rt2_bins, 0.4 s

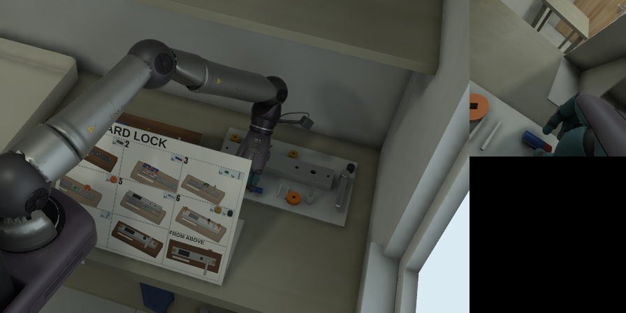R 544 -261 837, 0 0 -100, -99 -16 0, 11, tips 15 28 124, 15 65 126, 7 44 74, -10 41 66, -21 39 60. Base. Camera -358 -563 1938, 63 26 -73, 46 -88 9

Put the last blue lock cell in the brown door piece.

0 128 128 121 128 128 130 225 128 128 128 128 128 128 128 128 128 128 128 128 128 128 128 128 128 128
